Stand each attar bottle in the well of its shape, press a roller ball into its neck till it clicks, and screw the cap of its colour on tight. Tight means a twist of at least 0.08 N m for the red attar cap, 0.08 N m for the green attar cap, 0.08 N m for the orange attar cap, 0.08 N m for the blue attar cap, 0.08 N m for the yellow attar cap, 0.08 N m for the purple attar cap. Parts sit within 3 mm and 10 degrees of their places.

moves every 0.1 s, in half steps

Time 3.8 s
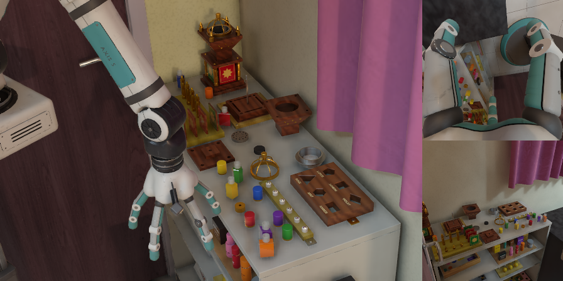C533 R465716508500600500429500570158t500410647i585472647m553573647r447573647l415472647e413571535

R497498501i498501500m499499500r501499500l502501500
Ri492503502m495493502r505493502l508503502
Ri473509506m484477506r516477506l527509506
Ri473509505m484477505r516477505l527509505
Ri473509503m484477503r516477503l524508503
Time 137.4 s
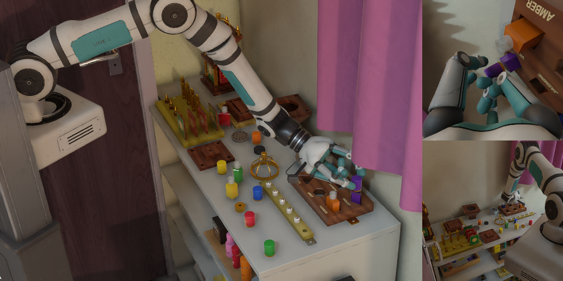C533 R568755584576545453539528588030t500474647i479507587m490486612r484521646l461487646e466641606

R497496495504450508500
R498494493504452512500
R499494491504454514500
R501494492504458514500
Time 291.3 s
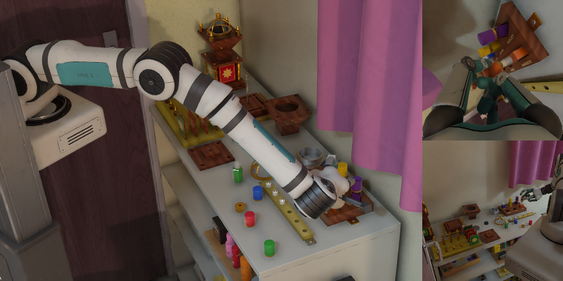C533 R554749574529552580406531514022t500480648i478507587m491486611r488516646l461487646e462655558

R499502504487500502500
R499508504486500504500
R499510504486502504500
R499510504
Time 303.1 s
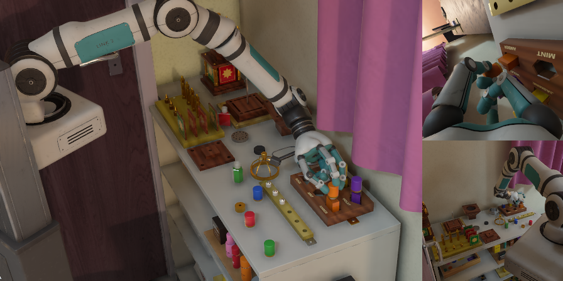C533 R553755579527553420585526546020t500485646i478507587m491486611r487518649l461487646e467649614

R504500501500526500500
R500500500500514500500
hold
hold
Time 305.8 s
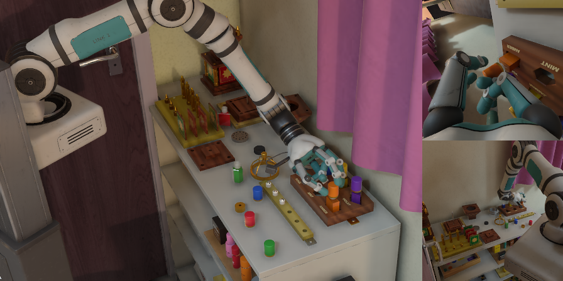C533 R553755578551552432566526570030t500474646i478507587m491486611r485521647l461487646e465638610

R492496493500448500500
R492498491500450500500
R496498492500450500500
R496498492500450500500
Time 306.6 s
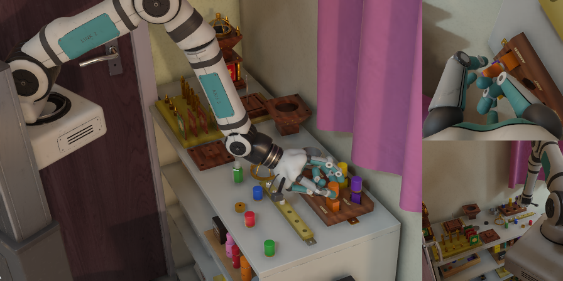C533 R553755577583553485501526596030t500474646i478507587m491486611r485521647l461487646e461628589

R500498494500450500500
R503496492500450500500
R503496492501448498500
R503496492501448498500
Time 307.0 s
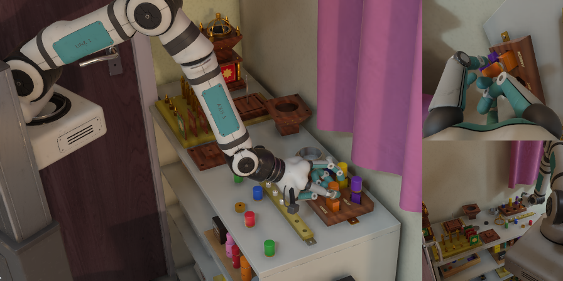C533 R553755576584553512470526592030t500474646i478507587m491486611r485521647l461487646e460629576

R503496492501450498500
R504496493501450498500
R504496493501448498500
R504496493500446500500
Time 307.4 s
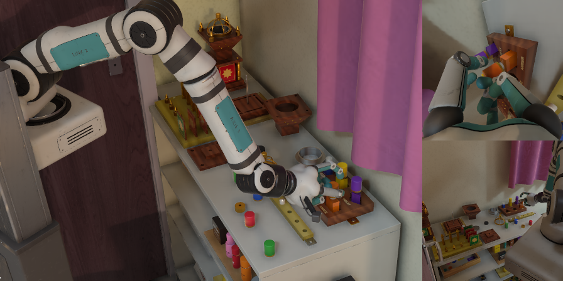C533 R553755575572552545435527572030t500474646i478507587m491486611r485521647l461487646e459634566

R504498495500446500500
R504498495500448500500
R504498495500448500500
R503498497500452500500
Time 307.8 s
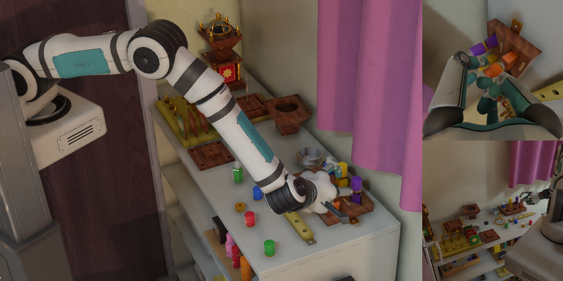C533 R554755575549553569413526541030t500474646i478507587m491486611r485521647l461487646e461646560

R501500498500464500500
R500498500500476500500
hold
hold
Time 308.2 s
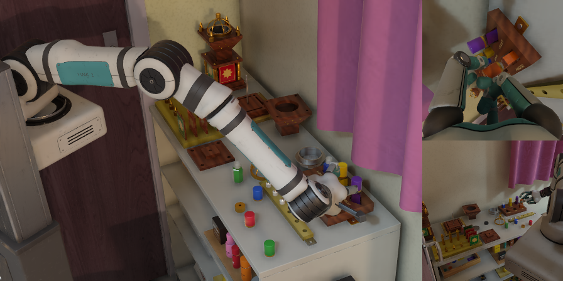C533 R554755575534553578406526524030t500474646i478507587m491486611r485521647l461487646e462655558

hold
hold
Rt500510500r506492500
hold
Rt500508500
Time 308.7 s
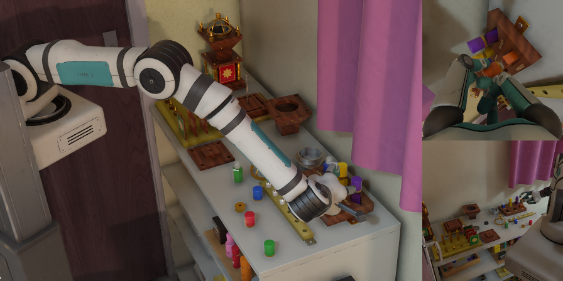C533 R554755575535553578406526524024t500479647i478507587m491486611r487518647l461487646e462655558

Rt500505500r504495499
Rt500507498r505491496
Rt500510497r507488494
Rt500512494r509486492
Rt500514493r510483490
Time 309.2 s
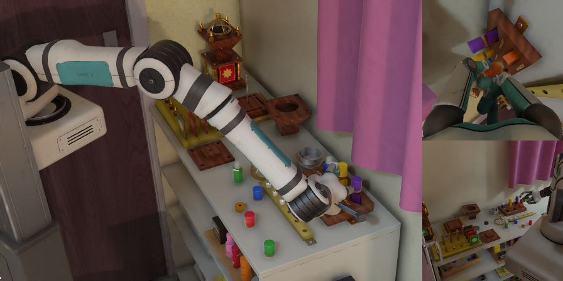C533 R554755575535553578407526524020t500483648i478507587m491486611r489517648l461487646e462655558

Rt500515490
hold
hold
hold
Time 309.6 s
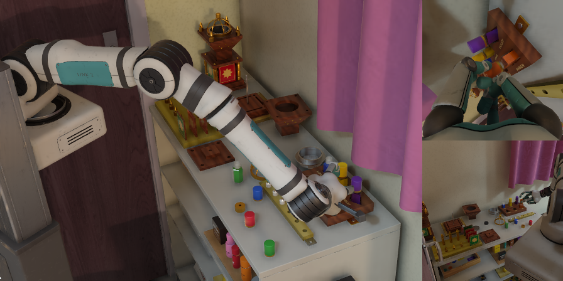C533 R554755575535553578406526524019t500484646i478507587m491486611r489517648l461487646e462655558

R497500501500508500500
R495500503500520500500
R494498504498532499500
R494500506498540499500
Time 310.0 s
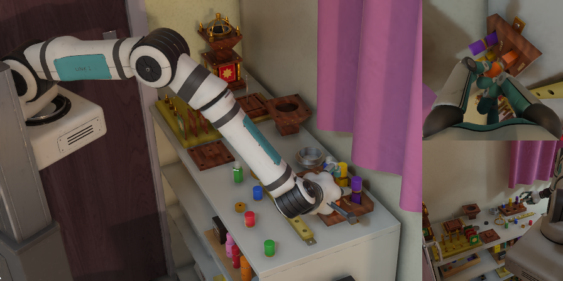C533 R554755575548553570412526540019t500484646i478507587m491486611r489517648l461487646e461648559

R492500506498544499500
R492500506498546499500
R493500508500546500500
R493500508500544500500
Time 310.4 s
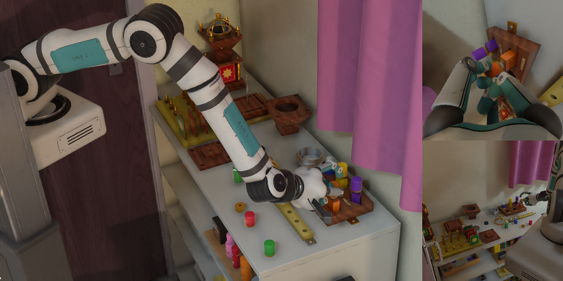C533 R553755576568553551430526567019t500484646i478507587m491486611r489517648l461487646e460637564

R494502506498544499500
R496502507498546499500
R495500509500546500500
R497500509500546500500
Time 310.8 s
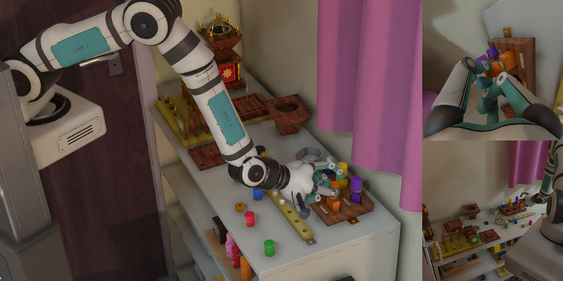C533 R553755576581553526456526586019t500484646i478507587m491486611r489517648l461487646e459631571

R497502508498546499500
R497500508498546499500
R497500508499546502500
R499500508499546502500
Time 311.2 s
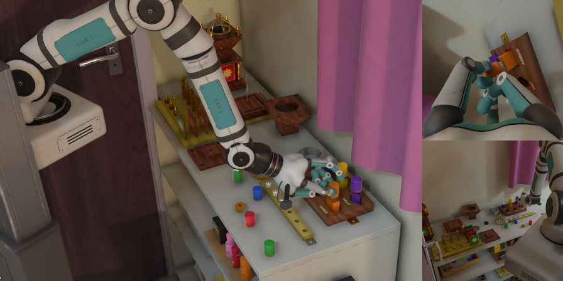C533 R552755577585553501483526595019t500484646i478507587m491486611r489517649l461487646e461628583

R500502506498546499500
R502502507498546499500
R502500507500546500500
R502500507500546500500
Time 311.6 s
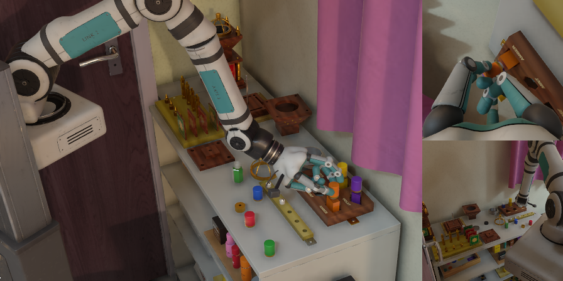C533 R552755578580553473515526595019t500484646i478507587m491486611r489517649l461487646e462628595

R503500505498546499500
R503502505498546499500
R504500506500546500500
R505500504500546500500
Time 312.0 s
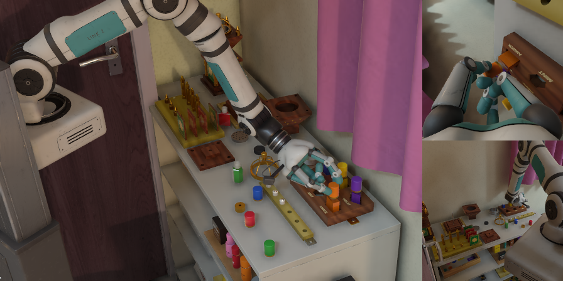C533 R553755579565553445549526583019t500484646i478507587m491486611r489517649l461487646e463632605

R505500504500546500500
R505502504499546502500
R507502504499546502500
R506500502500546500500
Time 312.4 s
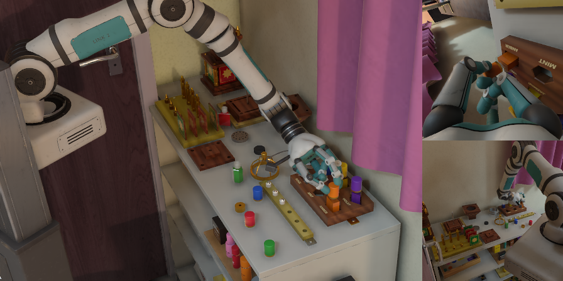C533 R553755579543553427574526562019t500484646i478507587m491486611r489517649l461487646e465640612

R506500500498546499500
R506502500498544499500
R504502499500536500500
R503500499500526500500
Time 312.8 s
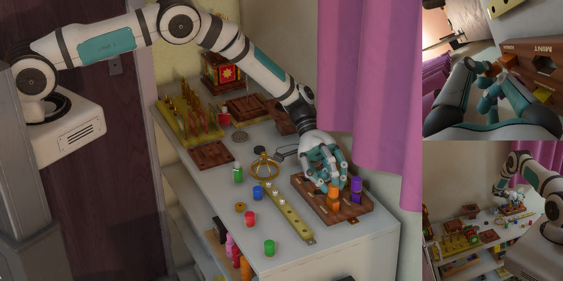C533 R554755580520553418588526539019t500484646i478507587m491486611r489517649l461487646e468652614

R501500498500516500500
hold
hold
hold
Rt500486500r496506500
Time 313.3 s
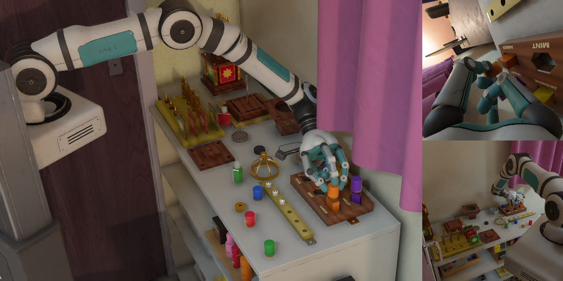C533 R554755580517553417590526535019t500484646i478507587m491486611r489517649l461487646e468655615

Rt500487498r494508500
R499500496t500487497r495508500
Rt500494500r497505500
Rt500501502r500499499
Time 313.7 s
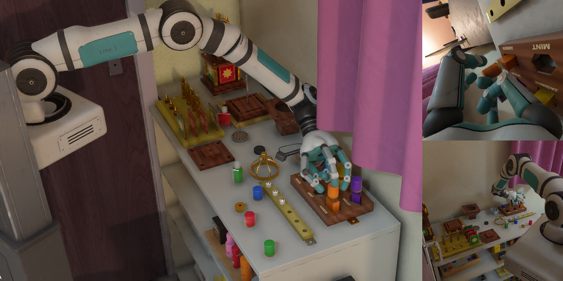C533 R554756579516553417590526535034t500471644i478507587m491486611r484524648l461487646e468655614

hold
Rt500504501
Rt500502501
hold
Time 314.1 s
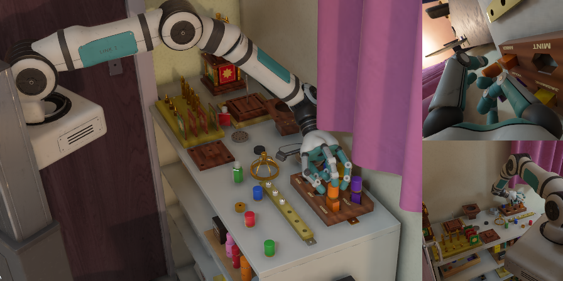C533 R554756579516553417590526535031t500474647i478507587m491486611r484522647l461487646e468655614

Rr500499499
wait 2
R496496499500490500500
R494496498500478500500
R491496495500464500500
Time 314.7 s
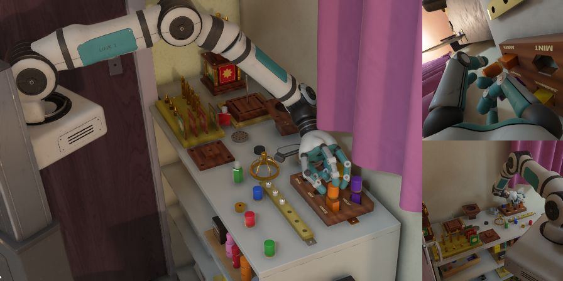C533 R554755579523553418587527541030t500474647i478507587m491486611r484521646l461487646e468651614

R491496495500454500500
R491496495500448500500
R492496493500448500500
R490496492502448501500
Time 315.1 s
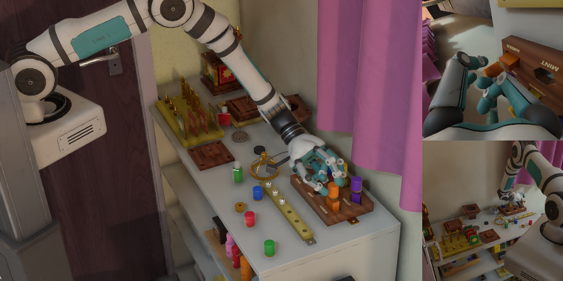C533 R553755578551553432566527570030t500474647i478507587m491486611r484521646l461487646e465638610

R492496493502448501500
R494496492501450498500
R496498492501450498500
R496498494500450500500
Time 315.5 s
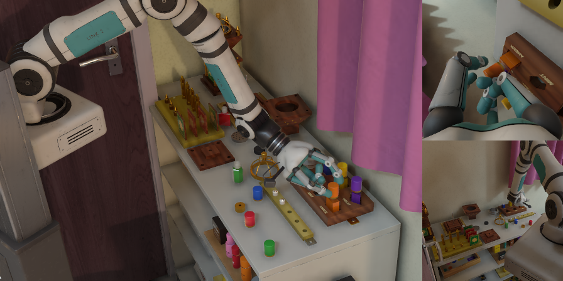C533 R553755578572553456536526590030t500474647i478507587m491486611r484521646l461487646e463630602

R496498494500450500500
R498498493500452500500
R498498493500452500500
R498496493501452498500
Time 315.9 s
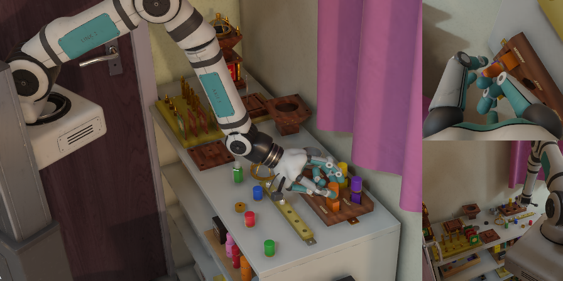C533 R553755577583554483502527596030t500474647i478507587m491486611r484521646l461487646e461627590

R499496491501452498500
R501496492501450498500
R503496492501450498500
R503496492500450500500
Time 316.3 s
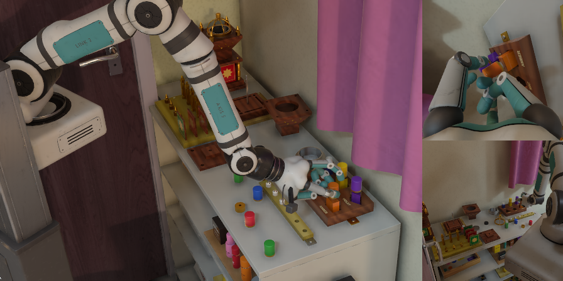C533 R553755576584553514468526591030t500474647i478507587m491486611r484521646l461487646e460628577

R504496493500450500500
R504496493501450498500
R504498493501448498500
R504496495501446498500
